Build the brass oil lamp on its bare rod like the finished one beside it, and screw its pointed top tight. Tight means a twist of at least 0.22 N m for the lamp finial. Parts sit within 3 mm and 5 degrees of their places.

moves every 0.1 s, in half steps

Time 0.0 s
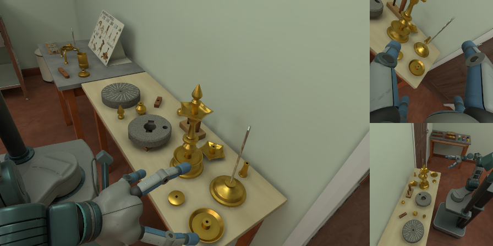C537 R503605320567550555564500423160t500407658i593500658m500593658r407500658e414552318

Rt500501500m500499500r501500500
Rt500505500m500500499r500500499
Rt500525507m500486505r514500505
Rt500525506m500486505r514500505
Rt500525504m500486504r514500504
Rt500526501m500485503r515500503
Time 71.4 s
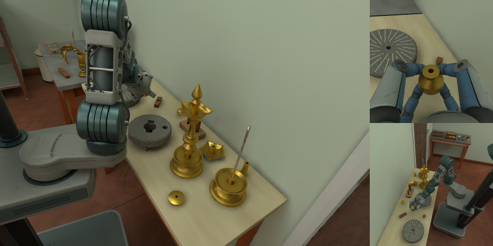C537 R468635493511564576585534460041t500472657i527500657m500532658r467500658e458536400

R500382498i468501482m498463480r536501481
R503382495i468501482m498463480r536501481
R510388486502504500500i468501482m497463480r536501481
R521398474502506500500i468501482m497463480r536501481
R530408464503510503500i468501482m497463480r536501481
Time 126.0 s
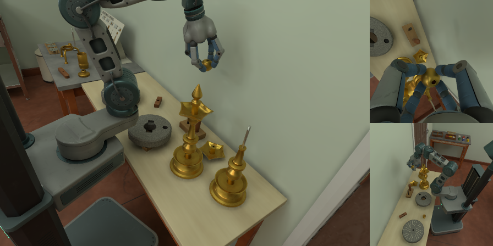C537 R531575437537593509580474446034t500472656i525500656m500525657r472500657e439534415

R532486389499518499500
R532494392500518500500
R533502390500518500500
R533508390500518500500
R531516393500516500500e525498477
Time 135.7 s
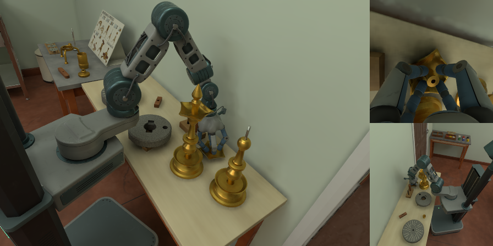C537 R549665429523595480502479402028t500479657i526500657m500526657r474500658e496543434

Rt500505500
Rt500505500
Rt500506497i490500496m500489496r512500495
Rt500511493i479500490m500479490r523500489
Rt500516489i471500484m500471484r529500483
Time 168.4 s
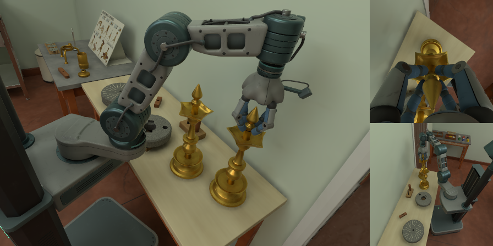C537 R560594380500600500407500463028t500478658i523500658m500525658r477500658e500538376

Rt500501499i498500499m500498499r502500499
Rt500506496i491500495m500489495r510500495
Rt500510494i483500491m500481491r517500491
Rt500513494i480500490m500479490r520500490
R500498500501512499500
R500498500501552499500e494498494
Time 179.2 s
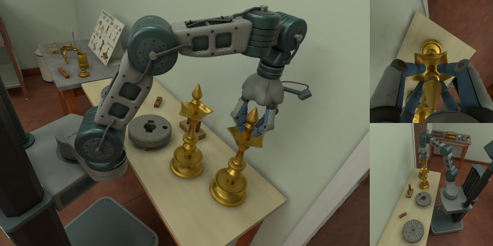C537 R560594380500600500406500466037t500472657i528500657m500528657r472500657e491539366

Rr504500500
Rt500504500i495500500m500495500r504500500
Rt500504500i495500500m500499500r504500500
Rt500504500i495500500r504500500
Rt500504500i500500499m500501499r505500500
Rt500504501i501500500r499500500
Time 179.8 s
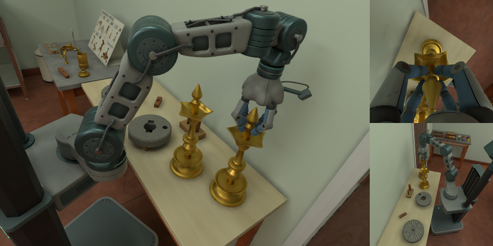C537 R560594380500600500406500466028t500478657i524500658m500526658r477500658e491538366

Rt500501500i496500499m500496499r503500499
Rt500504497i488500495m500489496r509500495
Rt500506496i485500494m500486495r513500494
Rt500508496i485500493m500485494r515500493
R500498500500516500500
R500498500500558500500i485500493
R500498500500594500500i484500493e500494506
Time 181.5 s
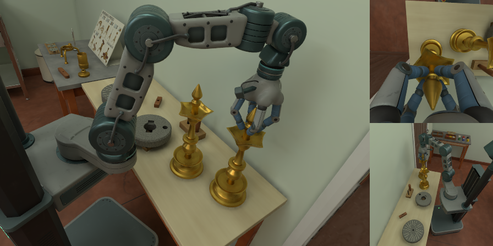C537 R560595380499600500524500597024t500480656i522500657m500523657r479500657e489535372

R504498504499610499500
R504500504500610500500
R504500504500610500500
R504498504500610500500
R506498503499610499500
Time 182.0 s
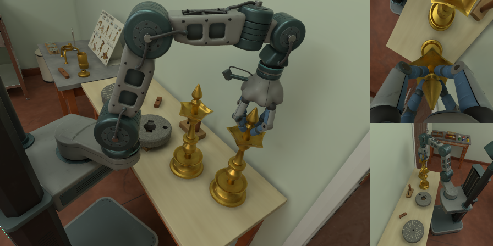C537 R560595380499600500595501532024t500480656i522500657m500523657r479500657e489534375

R506500503499610499500
R506500503499612499500
R507498501500612500500
R507500501501610499500
R506500500500610497500
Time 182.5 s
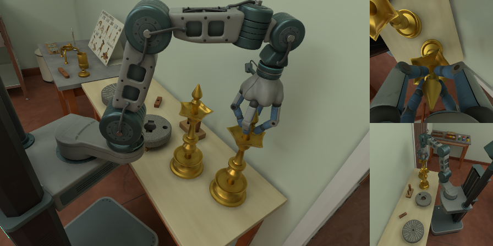C537 R560595381499600500578501438024t500480656i521500657m500523657r478500657e488533380

R504500499499610499500
R506500500500610500500
R504500499500612500500
R504500499500612500500
R504500499499610499500e502500513
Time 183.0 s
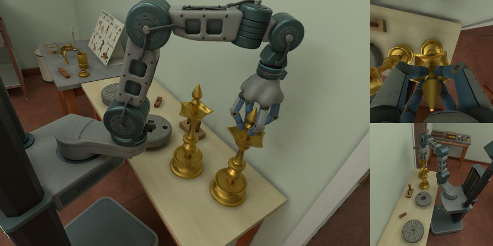C537 R560595381499600500490500400024t500480656i521500657m500523657r478500657e489533385

R503500497499610499500
R503500497500610500500
R503500500500612500500
R501500499500612500500
R500500500499598499500
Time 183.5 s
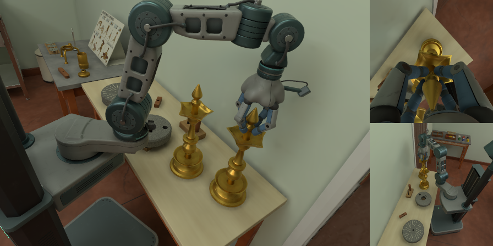C537 R560595380499600500411500454024t500480656i521500657m500523657r478500657e489533389

R500500500500570500500
R500500500500546500500
R500500500500534500500
R500500500500532500500
R501500501500532500500e506504528
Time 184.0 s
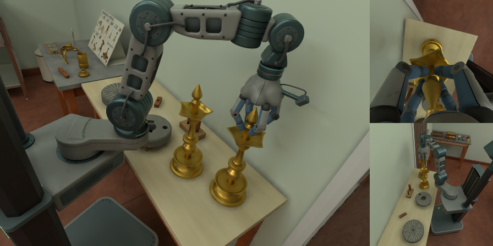C537 R560595380499600500400499499024t500480656i521500657m500523657r479500657e490533392

R501498501500532500500e512510556
R501498501499534499500e517520566
R500500503499538499500e515524556
R500500503499538499500
R500500503500538500500
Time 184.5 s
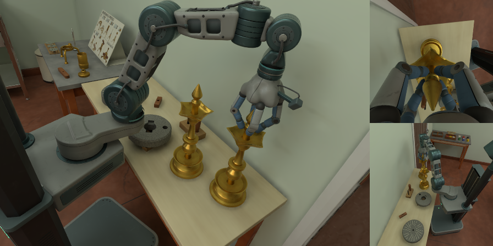C537 R560595380499600500405499531025t500480656i522500657m500524657r479500657e493538404

R500500503500538500500
R500500503499536499500
R500500503499522499500
hold
Rm501480490r519500490
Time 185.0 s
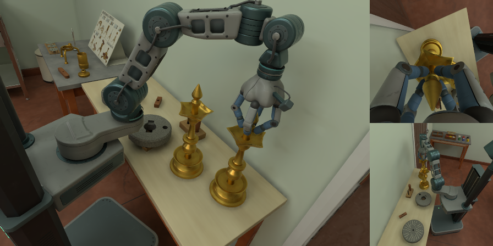C537 R560595380500600500415500553024t500480656i522500657m500523657r479500657e495539406

R500500503500500500500
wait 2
Rt500505498i490500496m501490496r510500496
Rt500501500i499500500m500501500r500500501
Rt500498500i502500500m500502500r498500500
Rt500496500i504500500m500504500r496500500
Rt500493500i507500499m500506500r493500499
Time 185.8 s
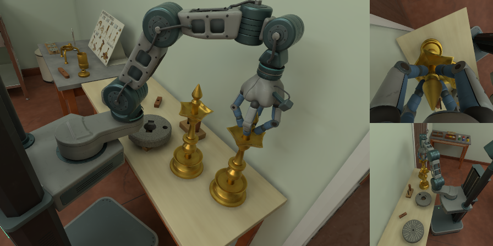C537 R560595380500600500415499553031t500477657i525500658m500527658r476500658e495539406

Rt500492500i507500499m500505499
Rt500495501i504500500m500502500
Ri501500500
R500498500500476500500
R500498500500434500500e501498499
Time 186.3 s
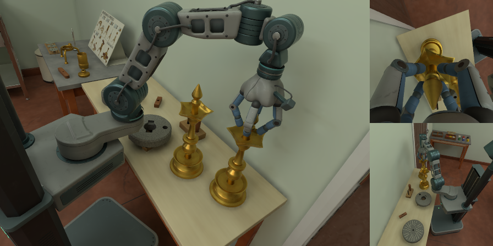C537 R560595381500600500409500542040t500470658i530500658m500530658r471500657e495538406

R500500500500402500500
R500500500500390500500
R499500499500390500500e494502500
R499498499501390499500
R501500501500390500500
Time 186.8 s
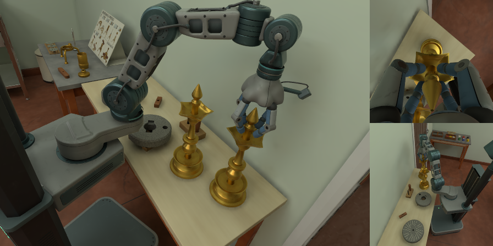C537 R560595381500600500415500448040t500470658i530500658m500530658r470500657e494538405

R500498500500390500500
R500496497500390500500e498502490
R501498499500390500500
R500500503500390500500
R500500500500392500500
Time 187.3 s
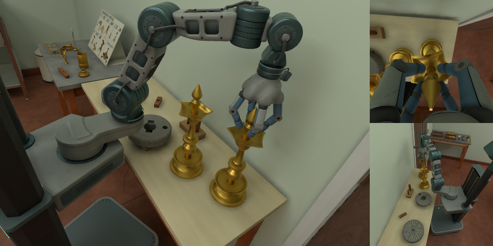C537 R560594381500600500498500400040t500470658i530500658m500530658r470500657e493538403

R499502499500392500500
R500504500500390500500
R500502500500390500500
R500502500501390501500e511496472
R499502499501392501500
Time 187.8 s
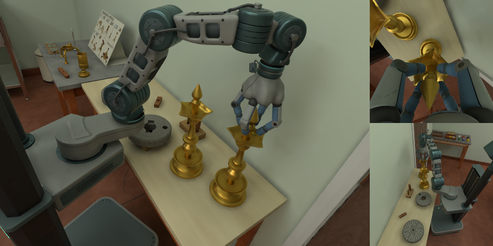C537 R560594380500600499583500445040t500470658i530500658m500530658r470500657e494539399

R499504499501392501500
R499504501503390500500
R499502501503390500500
R499502499501392501500
R500502500500392500500
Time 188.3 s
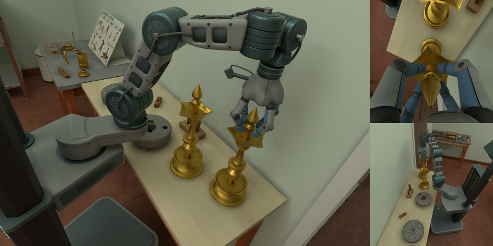C537 R560595380500600500592500540040t500470658i530500657m500530658r470500657e497538392

R501502501500390500500
R500502500501390501500
R499502499501392501500e503498486
R499500499501392501500e497498500
R499500504500390500500e500500503
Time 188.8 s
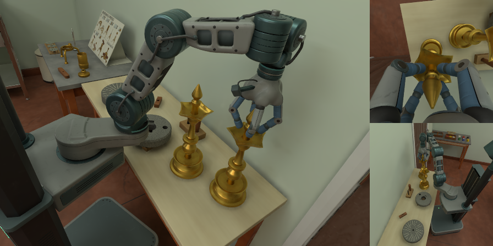C537 R560595381499600500517500599040t500470658i530500657m500530658r470500657e499538388

R499500501500390500500e501500499
R501500499501390499500e500500500
R500498500501390499500e499498501
R499498501500390500500e499500501
R500500500500390500500e499500501
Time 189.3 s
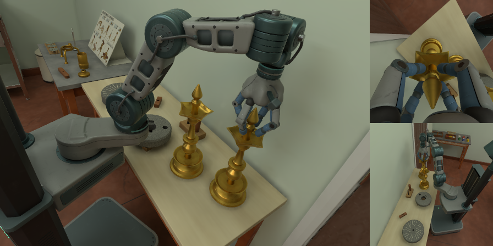C537 R560595381500600500426500567040t500470658i530500657m500530658r470500657e499538388

R501500499500390500500e500500500
R500498500500390500500e499500501
R500498500500390500500e500500500
R500500500500390500500
R500500500501412499500
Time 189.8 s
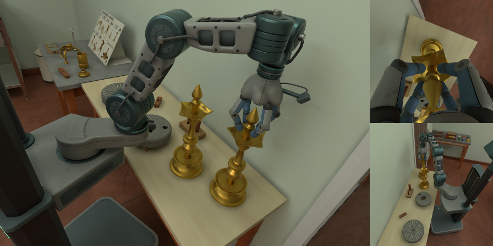C537 R560595381499600500403499476040t500470658i530500657m500530658r470500657e500538387

R501500499501456499500
hold
R499500501500500500500
hold
hold
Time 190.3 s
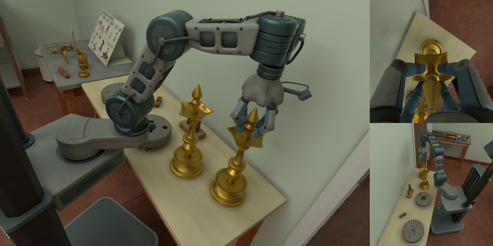C537 R560595380500600500406500465040t500470658i530500657m500530658r470500657e501539385

Rt500506500i495500500m500495500r504500500
hold
Rt500506500i495500500m500495500r504500500
Rt500506500i495500500m500495500r504500500
Rt500506500i495500500m500494500r504500500
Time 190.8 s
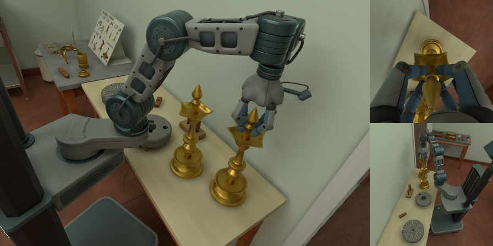C537 R560595380500600500406500465027t500478658i524500658m500525658r475500657e501539385

Rt500506500i495500500m500499500r504500501
Rt500500499i499500500m500500499r501500500
Rt500506497i492500497m500490496r507500497
Rt500511494i485500492m500481491r514500492
Rt500515493i480500489m500477489r519500490
R500500500500508500500
R500498500500546500500
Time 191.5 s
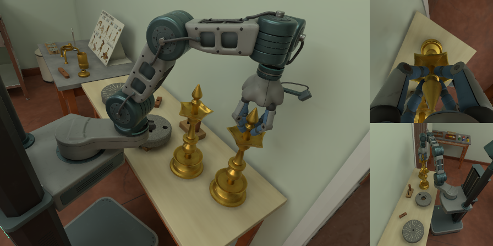C537 R560595380500600500406500467024t500481657i521500657m500523658r478500657e501539385

R500498500500586500500
R499500501500608500500e485500536
R500500503499614501500
R500498503499614501500
R500498503497612500500
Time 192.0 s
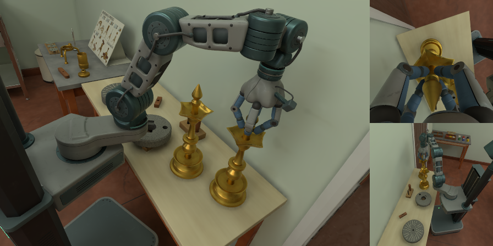C537 R560595380499600501416499555024t500481657i521500657m500523658r478500657e497538392

R501498504499612499500
R501498504499614499500
R501498504500614500500
R503498506499612501500
R504500504497612500500
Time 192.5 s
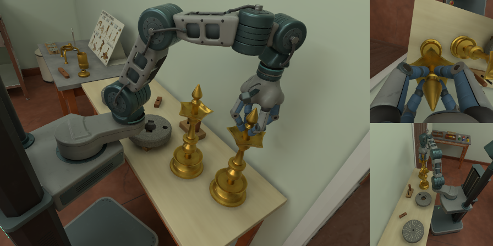C537 R560595380499600501503499600024t500481657i521500657m500523658r478500657e494538399

R504498504499614499500
R504498504499614499500
R506500503500612500500
R506498506499612499500
R506498503500612500500
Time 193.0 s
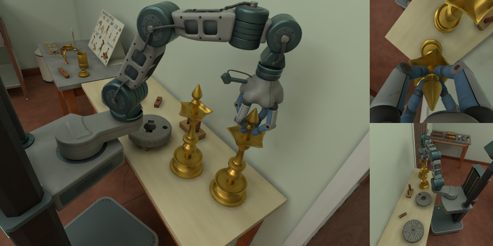C537 R560595380500600500587500549024t500480657i521500657m500523658r478500657e493538404

R506498503500612500500
R506500503500614500500
R506500503499614499500
R506500500499612499500
R506500500497612500500
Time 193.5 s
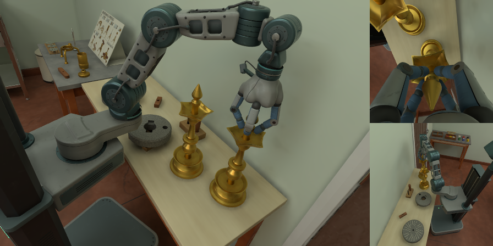C537 R560595381500600501587501451024t500480658i521500657m500523658r478500657e495539407

R506500500497614500500
R506500500500614500500
R504498499500614500500
R504500499499612499500
R503500497499612499500
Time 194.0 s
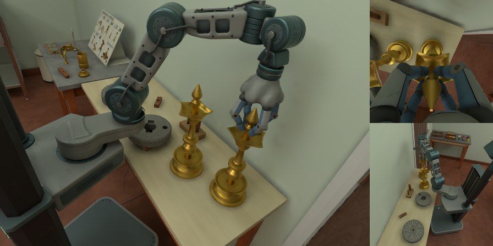C537 R560595381499600500503500400024t500480658i521500657m500523658r478500657e498539406

R503500500499614499500
R501500499500614500500
R501500499500614500500
R501500499500614500500
R500500500500614500500
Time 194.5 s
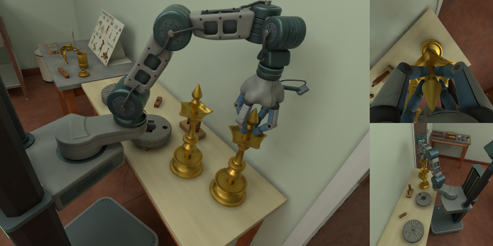C537 R560595380500600500416500445024t500480657i521500657m500523658r478500657e501539403

R500500500500606500500
R500500503500568500500
R500500503500528500500
Rt500512494i483501492r519501490
R499500504
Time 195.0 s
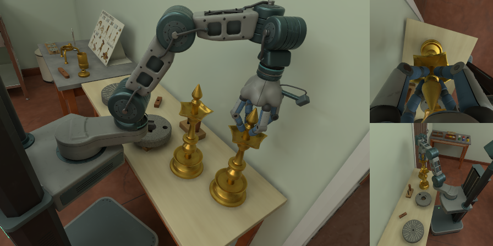C537 R561595380500600500400500493024t500481657i520500656m500524658r477500657e503539402

hold
Rt500506497i492500496m500489495r510500495
Rt500501500i500500499m500501500r501500500
Rt500498500i502500500m500502500r498500500
R499500504501500501500t500496500i504500500m500504500r496500500
Rt500488499i510500500m500509499r489500500
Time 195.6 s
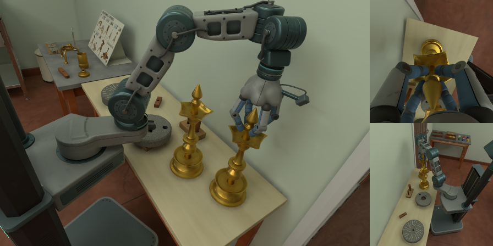C537 R560595380500600500400500494031t500478657i524500657m500527658r474500657e502539401

Rt500482499i517500500m500514499r487500500
Rt500487500m500509499r491500500
Ri507500501m500504500
hold
Ri499500500
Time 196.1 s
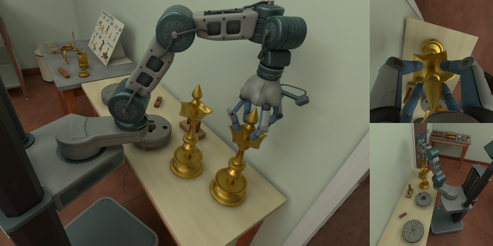C537 R560595381500600500400500493056t500463657i538500658m500537658r464500657e502539401

Re490500507
Re485500513
Re483500517
Re483498517
hold
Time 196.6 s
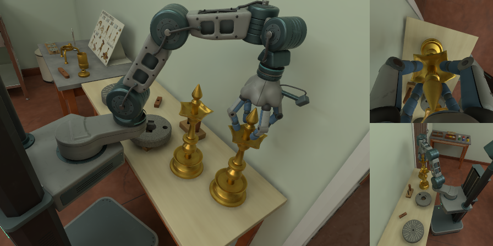C537 R560595381499600500400499493056t500463657i537500657m500537658r464500657e499539404

Re483500512
hold
Re483500509
hold
Re486498500
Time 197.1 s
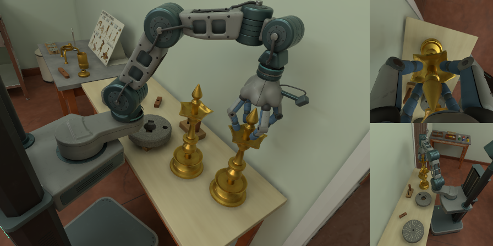C537 R560595381499600500400499493056t500463657i537500657m500537658r464500657e496539406

R501488499500496500500e487492488
R503476500500492500500e478478471
R501460499500488500500e478472445
R500448497501484499500e486482445
R499444496500482500500e497494466
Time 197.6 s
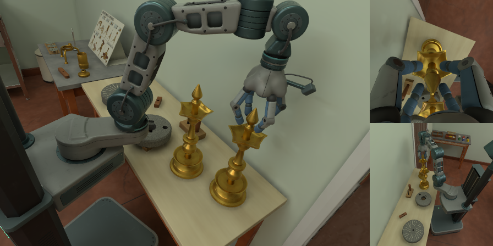C537 R560587380500600500401500484056t500463657i537500657m500537658r463500657e491534397

R497434500500476500500e510502484
R500418503500470500500e521506484
R493418493500470497500
R477430478500474492500
R456448465498480482500
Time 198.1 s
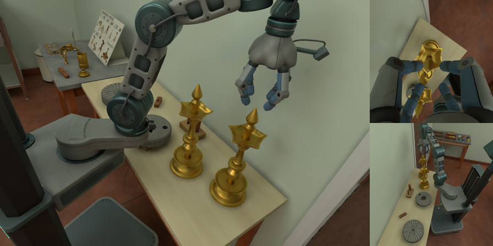C537 R558568378505600499408504460056t500463657i537500657m500537658r463500657e492534393

R437468450495486470500e390474499
R428482442492492468500e367482497
R427488441488494469500
R440492450488496475500
R458494465491496483500
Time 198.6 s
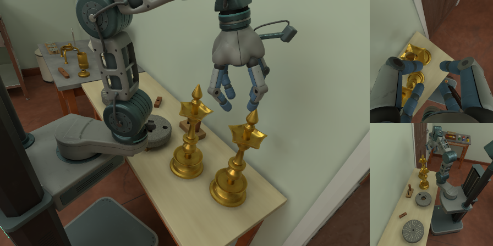C537 R541564364531595493415524453056t500463657i537500657m500537658r463500657e462531390

R477496481496498490500
R493500493
hold
hold
hold
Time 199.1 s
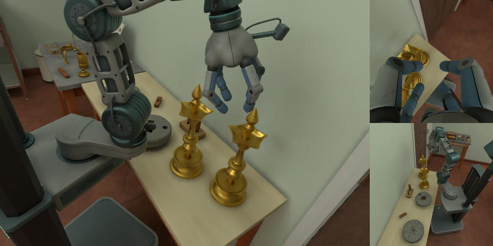C537 R540564362533594492416526452056t500463657i537500657m500537658r463500657e457533387

hold
hold
hold
hold
hold
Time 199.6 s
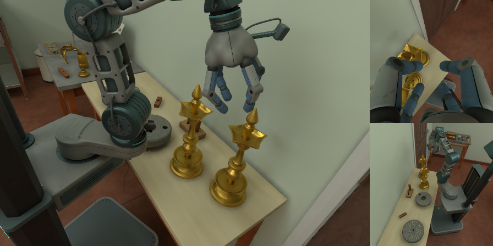C537 R540564363533594492416526452056t500463657i537500657m500537658r463500657e457532388

hold
hold
hold
hold
hold
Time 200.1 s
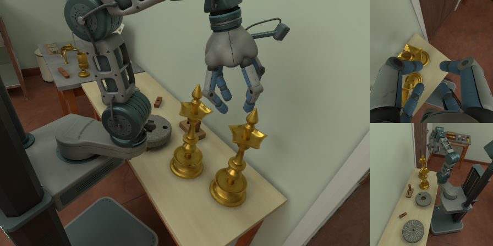C537 R540564363533594492416526452056t500463657i537500657m500537658r463500657e457532388

done
